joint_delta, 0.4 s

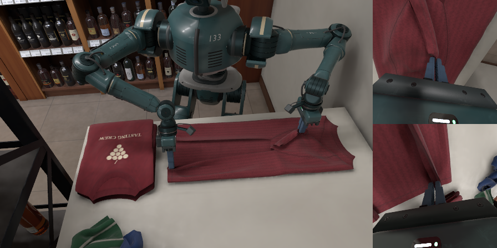R joints 97 22 -119 115 -129 60 0, 448 -32 830, 47 15 -87, 83 27 49, 5. L joints 102 124 -113 141 -105 86 -54, 187 421 850, 1 0 -100, -95 -31 -1, 5. Torso joints 346. Base. Camera 982 224 1678, -64 -22 -73, -26 96 -6

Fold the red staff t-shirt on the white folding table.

R495501496508479506514501 L488512485508483484498501 B500500500
